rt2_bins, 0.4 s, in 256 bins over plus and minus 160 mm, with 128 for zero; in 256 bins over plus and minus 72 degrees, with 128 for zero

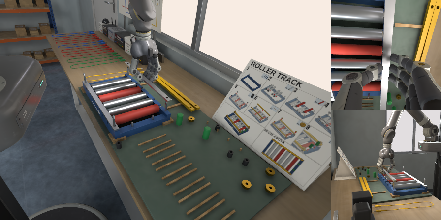R 475 427 952, 5 3 -100, 94 34 6, 14, tips 0 -19 175, 30 18 178, 0 18 178, -30 18 178. Base. Camera 341 -391 1363, 24 78 -58, 97 -24 8

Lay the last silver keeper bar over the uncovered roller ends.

0 128 128 121 128 128 128 255 128 128 128 128 128 128 128 128 128 128 128 128 128 128 128
